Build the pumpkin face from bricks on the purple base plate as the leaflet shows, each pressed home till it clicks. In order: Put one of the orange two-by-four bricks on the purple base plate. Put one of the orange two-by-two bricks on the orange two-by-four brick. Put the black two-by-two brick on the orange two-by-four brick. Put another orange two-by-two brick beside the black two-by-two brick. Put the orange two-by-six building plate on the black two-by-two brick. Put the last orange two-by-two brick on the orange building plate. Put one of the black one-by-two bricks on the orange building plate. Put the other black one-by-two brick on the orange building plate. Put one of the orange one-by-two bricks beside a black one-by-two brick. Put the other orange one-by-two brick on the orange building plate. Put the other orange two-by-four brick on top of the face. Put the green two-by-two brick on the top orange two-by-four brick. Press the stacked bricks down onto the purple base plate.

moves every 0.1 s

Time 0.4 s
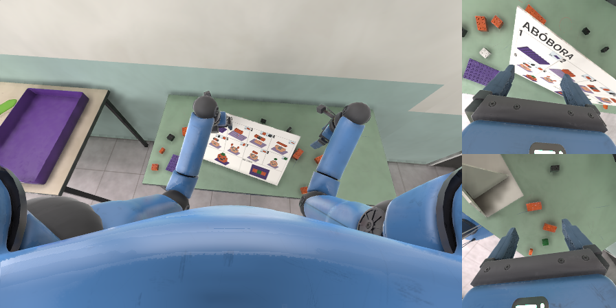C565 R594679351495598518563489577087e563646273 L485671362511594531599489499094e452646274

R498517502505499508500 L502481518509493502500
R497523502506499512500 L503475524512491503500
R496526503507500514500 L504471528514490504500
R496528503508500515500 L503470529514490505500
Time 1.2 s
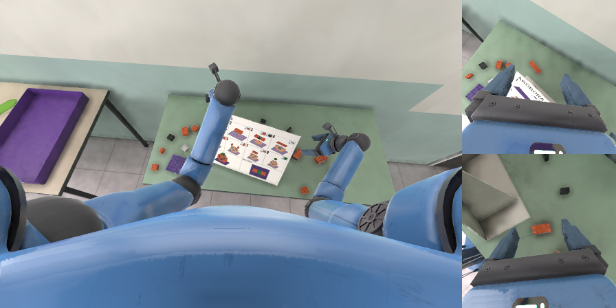C565 R591702354457581540565498576087e566647268 L487646386485574565597498525094e462641285

R498522502507501511500 L502473524512492506500
R498516501505501509500 L501479518509494505500
R499510501503500506500 L501486511506496503500
R499505501502500503500 L500493505
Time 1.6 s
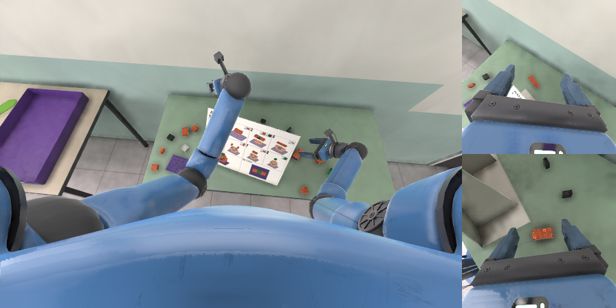C565 R590708354447572545565500576087e570646270 L488639393475565572594500533094e466638289

L499497502501499500500
L499499500
R500499499
hold
hold
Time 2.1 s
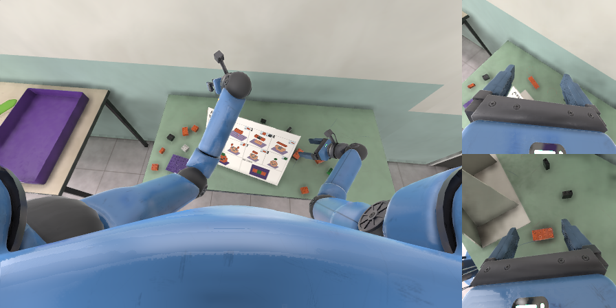C565 R590708354447572546566500576087e570646270 L488638393475565572594500534094e467637290

R500501500 L500501500
R500506500e500506500 L500506500e500507499
R500514500e500515500 L500514500e500515499
R500520500e500520500 L500521500e500521499
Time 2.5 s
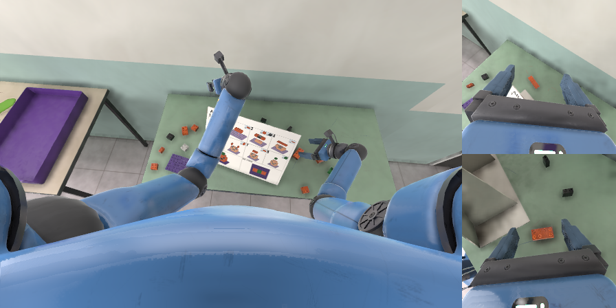C565 R590709354447572546566500576087e570646270 L488639393475565572594500534094e467638290

R500522500e500521500 L500522500e500522499
R500519500e500521500 L500519500e500521499
R500513500e499516499 L500512500e500516500
L500504499
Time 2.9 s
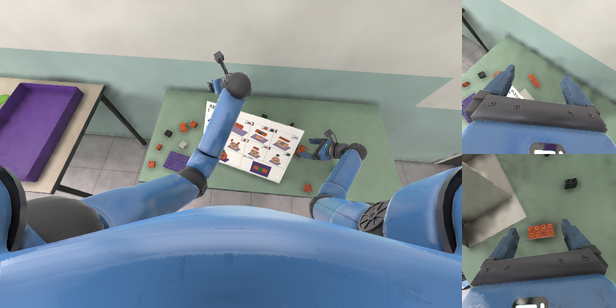C565 R590708354447572545566500576087e570646270 L488638393475565572594500533094e467637290

L500500499
hold
hold
hold
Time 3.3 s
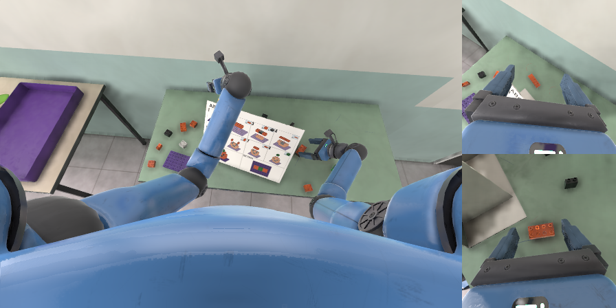C565 R590708354447572546566500576087e570646270 L488638393475565572594500534094e467637290

R498505502
R496510503
R495515504
R494519505
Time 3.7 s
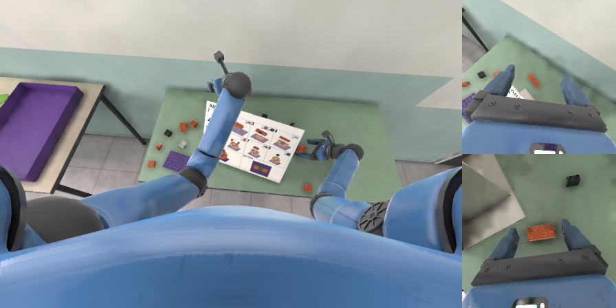C565 R589713356447572545565500576087e570645271 L488638393475565572594500534094e467637290

R495517504
R498511503
R499505501
hold
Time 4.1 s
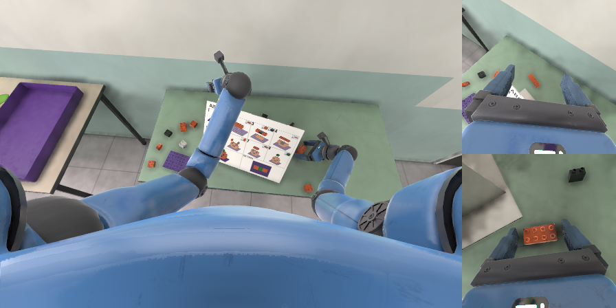C565 R587718357447572545565500576087e572644273 L488638393475565572594500534094e467637290

R500500499
R500500500500500500460
R500500500500500500460
R500499500500500500460
hold
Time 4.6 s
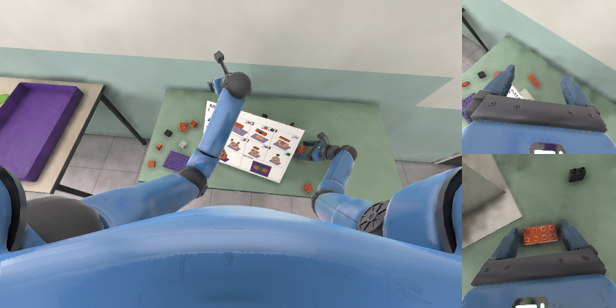C565 R587718357447572545565500576075e572644274 L488638393475565572594500534094e467637290

R500500500500500500460
R500500500500500500460
R500499500500500499490
R500494500500500500490
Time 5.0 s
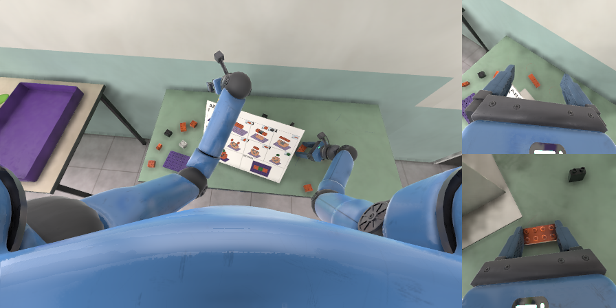C565 R588718357448572545566500576062e571644273 L488638393475565572594500534094e467637290

R500488500500500500490
R501480501
R502474503501499501500
R507478513502498503500
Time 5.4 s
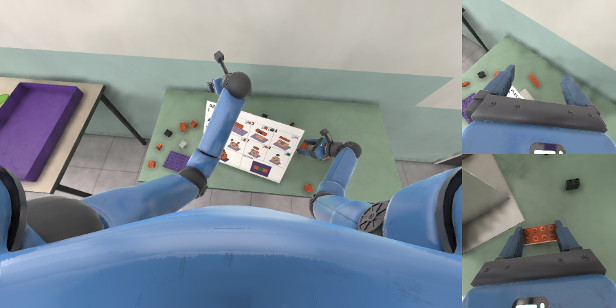C565 R588711357448572545565500576062e570645272 L488638393475565572594500534094e467637290

R512485523503498504500
R511487529504498504500
R504485531504500504500
R489480529502503502500
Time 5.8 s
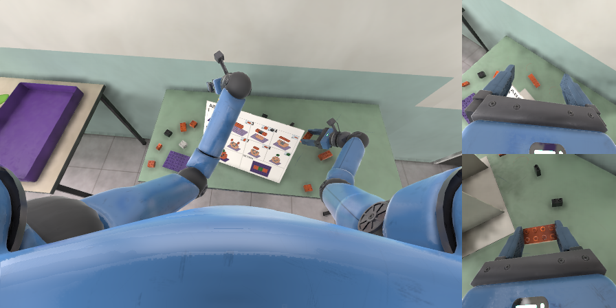C565 R592704368442567548563500577062e578639282 L488638393475565572594500534094e467637290

R475475525501505501500
R467473524501506500500
R465472524501507500500
R465471524501507501500
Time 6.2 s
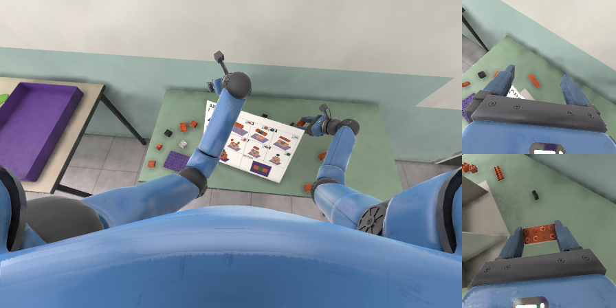C565 R579692381447565554570499571062e571642282 L488638393475565572594500534094e467637290

R465472524500507501500
R466473525500507501500
R466473524500507501500
R468474522501506501500
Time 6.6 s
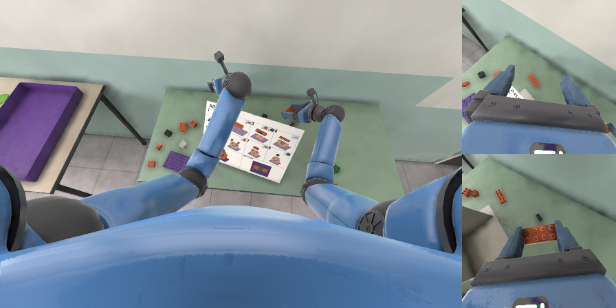C565 R564680392452565559578500563062e564643282 L488638393474565572594500534094e467637290

R473477519501505500500
R481484513500504500500
R488491508500503500500
R495495504
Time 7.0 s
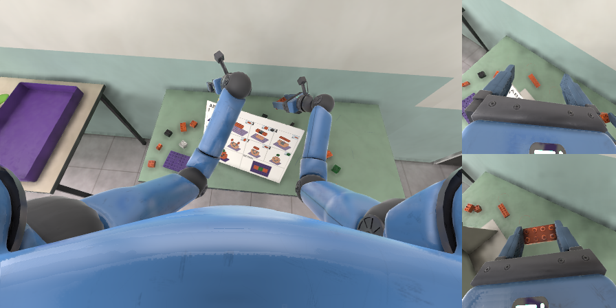C565 R555673398455565562581500558062e561642285 L488638393475565572594500534094e467637290

hold
hold
hold
B500500501
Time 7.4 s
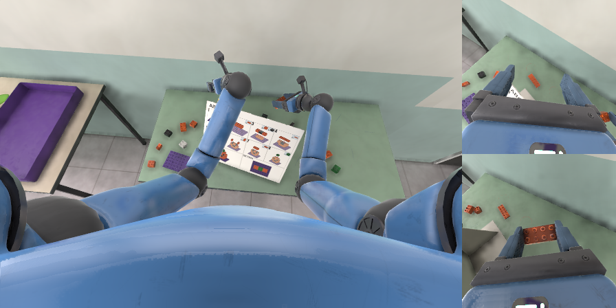C565 R554672399456564563582500558062e560642285 L488638393475565572594500534094e467637290

B503503509
B509509523
B515515538
L495502503500500500500 B519520551
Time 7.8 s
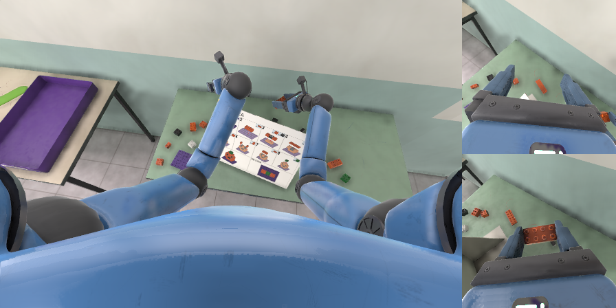C565 R554672399455564563582500558062e561642284 L487638393474564572594500534094e468638290

B522524561
B524527567
B524527568
B522526565
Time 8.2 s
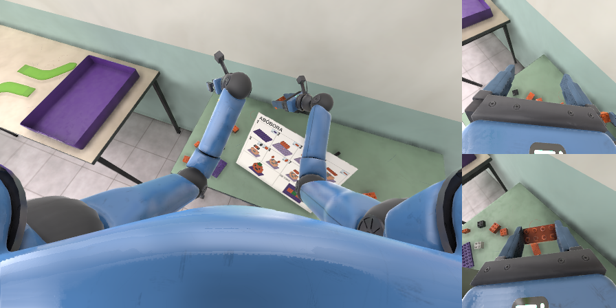C565 R554672398456565562582500558062e563642281 L488639393474565572594500534094e470637288

B520523558
B517518548
B512513535
B507507520
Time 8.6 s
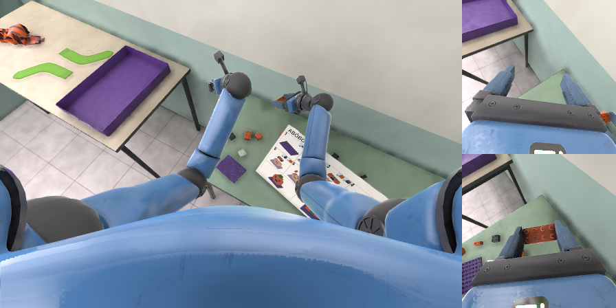C565 R555672398456565562582500558062e562642283 L488639393475565572594500534094e469638288

hold
hold
hold
hold
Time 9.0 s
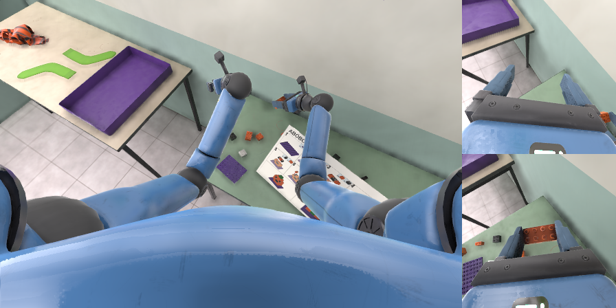C565 R554672399456564563582500558062e559642286 L488638393474564572594500534094e466638290

hold
hold
hold
hold
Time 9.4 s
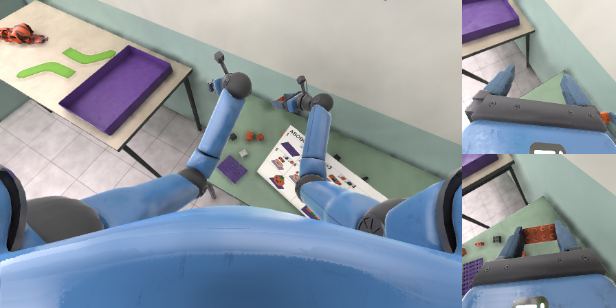C565 R555672398456564562582500558062e561642284 L488639393474564572594500534094e467638289

hold
hold
R494501497499497499500
R486502494498493498500
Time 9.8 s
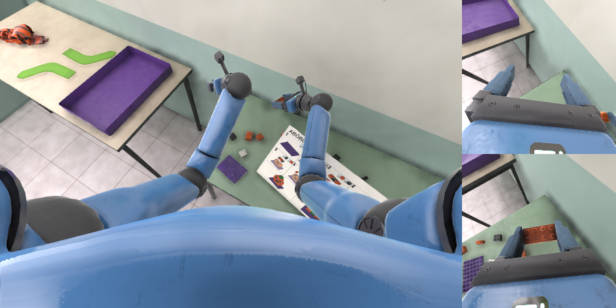C565 R552672398454565560580500560062e560642285 L488638393474564572594500534094e467638290

R474504489496487496500
R464506483495481495500
R457508478495477493500
R453510474495474492500
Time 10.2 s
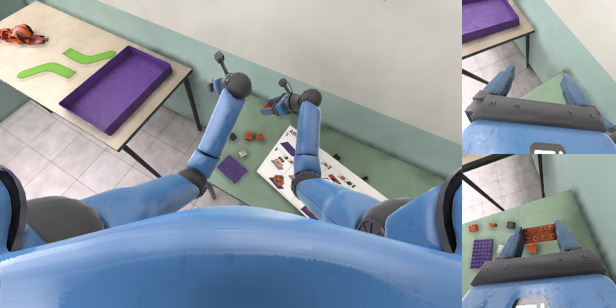C565 R536676390446574540558498581062e557641287 L488638393474564572594500534094e467638290

R454512471496473493500
R458514468497472494500
R462517465498472496500
R466519463499472497500
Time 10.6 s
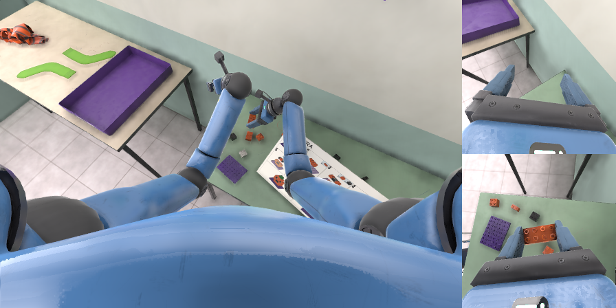C565 R518683375441580513519498598062e552641288 L488638393474564572594500534094e467638289

R470520460499471499500
R474522457499471501500
R478523455499472503500
R481524454499473504500
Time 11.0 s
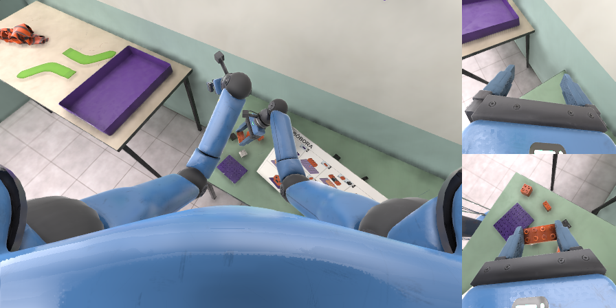C565 R507693356440579486475499597062e548642285 L488638393474564572594500534094e467638290

R483525454498473505500
R484525453497473504500
R486523456497474503500
R488522460497476503500
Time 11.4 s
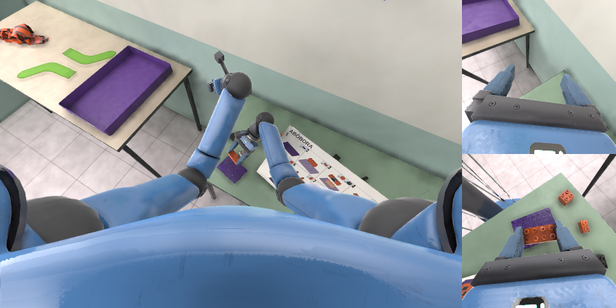C565 R500704336446574459439500579062e545643283 L488638393474564572594500534094e467638290

R491521471498483502500
R494520482499489501500
R498517491499495501500
R500513497
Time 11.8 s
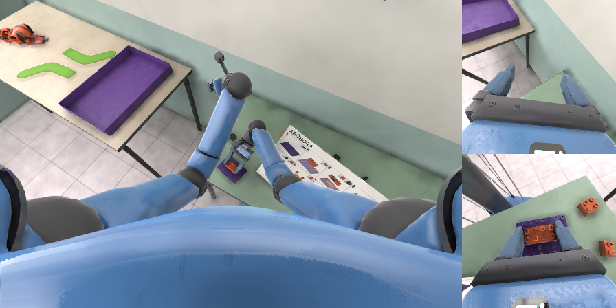C565 R497711329452572450428500569062e543642285 L488638393474564572594500534094e467638290

R500507500
hold
hold
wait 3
R500499501
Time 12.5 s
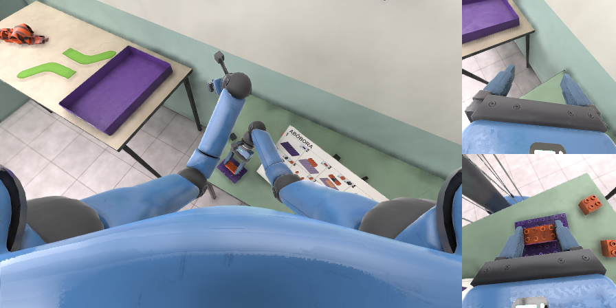C565 R497713329451572450428500570062e542642286 L488638393474564572594500534094e467638290

hold
hold
hold
R499502500500499500500
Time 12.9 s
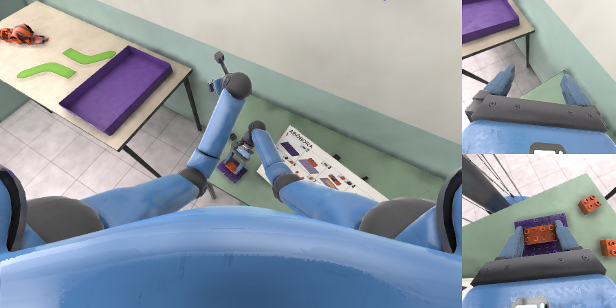C565 R497713329451572450428500570062e542642286 L488638393474564572594500534094e467638290

R499505500
R500504500
R500503500
R500503500
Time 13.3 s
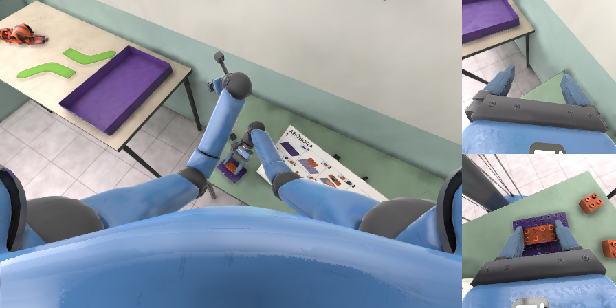C565 R497715329452572450428500569062e542641287 L488638393474564572594500534094e467638289

R500503500
R500504500500500499500
R499507499
R498512498
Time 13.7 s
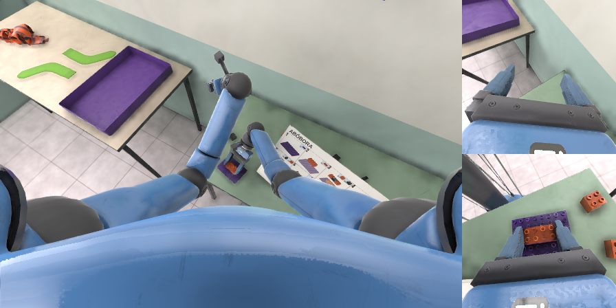C565 R497717330452572449428500569062e541641289 L488638393474564572594500534094e467638290

R497516497500500499500
R498517496
R498516496
R499509498
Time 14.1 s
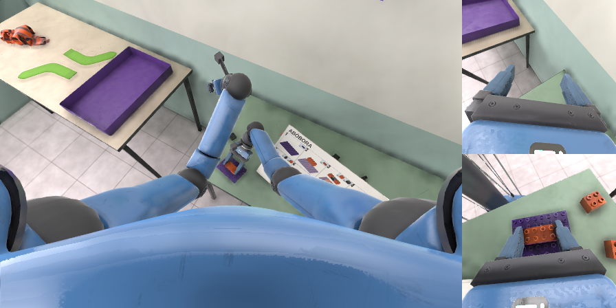C565 R497717331452572449428500569062e541639292 L488638393474564572594500534094e467638291

R501503499501500500500
R501502499
R500501499
hold
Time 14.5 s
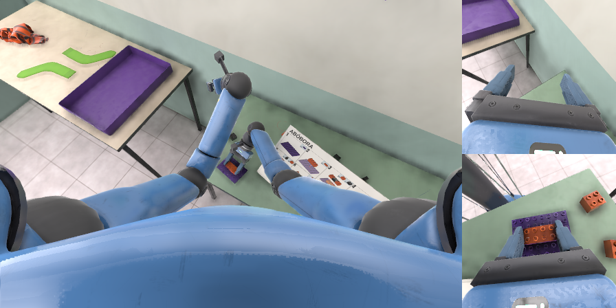C565 R497716330452572449428500569062e542641289 L488638393474564572594500534094e467638290

hold
hold
R500501499500500500516
hold
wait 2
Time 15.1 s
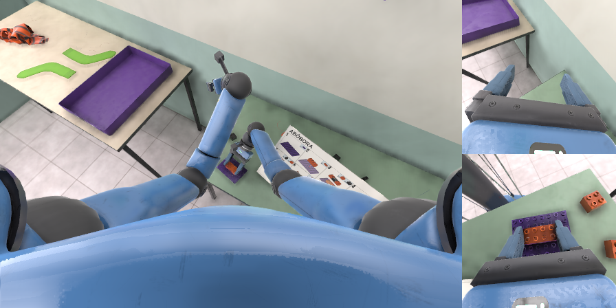C565 R497717329452572449428500569066e542640289 L488638393474564572594500534094e467638290

hold
hold
L499500500500499500461
R500495501 L498503499499496499500
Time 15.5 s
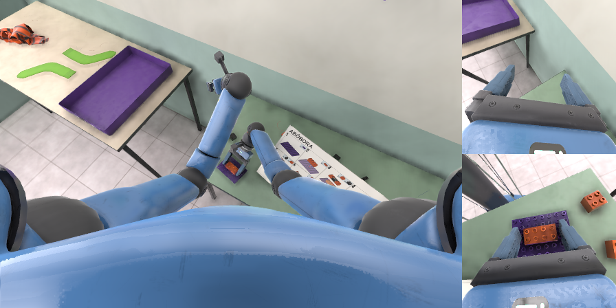C565 R497717329452572449428500569078e542641288 L488638393474564572594500534094e467637290

R501488502500500500477 L496507498498490498500
R502481503500501500500 L491513497496481497500
R502478504500503500500 L488518496495473496500
R500484507500506500500 L486522495494466494500
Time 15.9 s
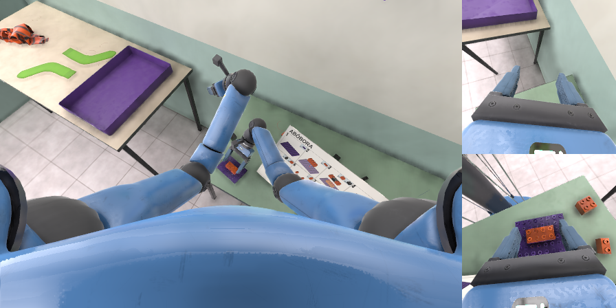C565 R498709331451572451429500571075e543642285 L484644392459569559581498558067e470634294

R497493510500509500500 L485525494494462492500
R495497513500513501500 L485525494496462491500
R494498515499517501500 L487525493498462490500
R495498516499518501500 L487525493499461489500
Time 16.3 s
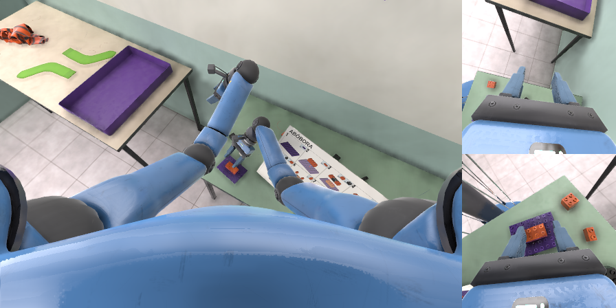C565 R496707336442571461444500583055e544643283 L478655389444579525535495594055e473625305

R495498517500518501500 L488525493500461489500
R494498517500518500500 L489525494502462490500
R495498516500518500500 L490525495503462490500
R496498516501518501500 L491525496505462491500
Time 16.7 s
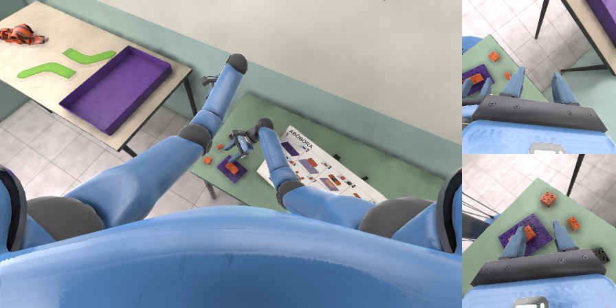C565 R494706344433571478469500595055e546644280 L473667387451587495476492597055e471615316

R496498517501518501500 L491525496506462492500
R497498517500518501500 L491524497507462492500
R498498516500518501500 L491524498508462493500
R499500516500518500500 L492524497508462496500
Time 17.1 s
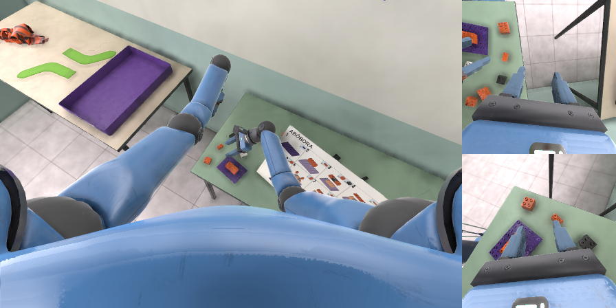C565 R493705351429570498496500600055e547646276 L469678385470593480426490566055e464612321

R500500516500517500500 L492523495508461497500
R501500516501517501500 L494521492506461499500
R502501515501518501500 L495519488503461500500
R503501515500518501500 L497516484500460499500
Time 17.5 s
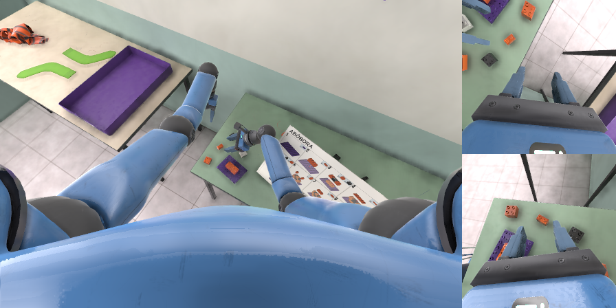C565 R493706358430569517523500597055e547647272 L466687382485596475401488511055e458615320

R504501515500518501500 L500514480497459498500
R505502515501518501500 L502511477495460497500
R505501515501518500500 L503511475493460496500
R506502514501518500500 L504510475493460494500
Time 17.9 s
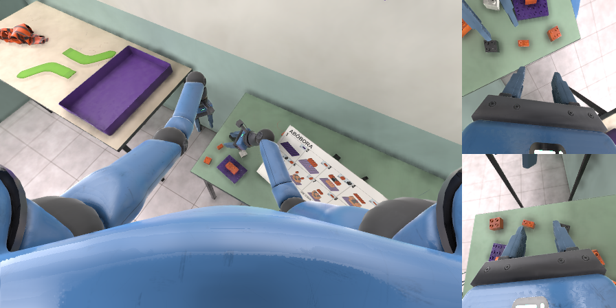C565 R495706365437569536549500587055e547648268 L466693372508593465413490452055e451622314

R508503514501518501500 L505509476494460493500
R509502514501518501500 L505510476496460493500
R509503514500517500500 L505510478497460492500
R508503512500516500500 L504510479498460491500
